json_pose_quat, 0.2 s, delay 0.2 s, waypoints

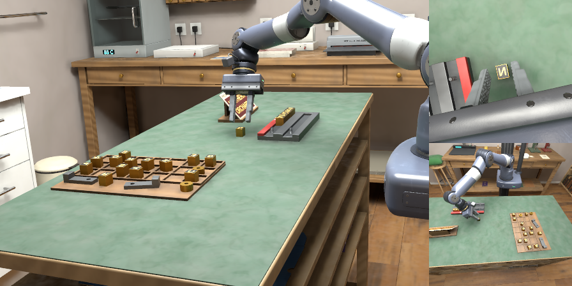R 621 -234 911, -7 46 -89, 99 14 -1, 35. Base. Camera 13 1096 1243, 45 -86 -26, -89 -45 -6
{"arm": {"position": [0.621, -0.234, 0.911], "rotation": [0.182, -0.637, -0.733, -0.154], "gripper": 0.035}, "base": [0.000, 0.000, 0.000]}

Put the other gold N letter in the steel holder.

{"arm": {"position": [0.617, -0.234, 0.911], "rotation": [0.139, -0.418, -0.895, -0.067]}}
